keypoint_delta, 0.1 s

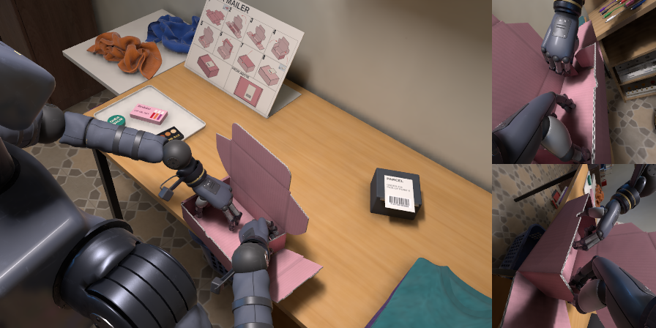R 87 930 593, 54 80 26, -44 1 90, 3, tips 14 35 124, 20 53 125, 4 52 125, -12 52 120, -28 52 109. L -42 955 690, 1 100 0, -94 1 33, 79, tips 15 1 124, 23 -93 125, 7 -91 125, -10 -40 67, -21 -39 60. Base. Camera 1752, 3 73 68, 100 -4 0

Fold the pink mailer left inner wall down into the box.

R515499486495505506470504529t501489500i500514501m500513500r499515501l500519500 L500512501501500497493501500t501494501i501500501m499492502r500500500l500500500 B500500500
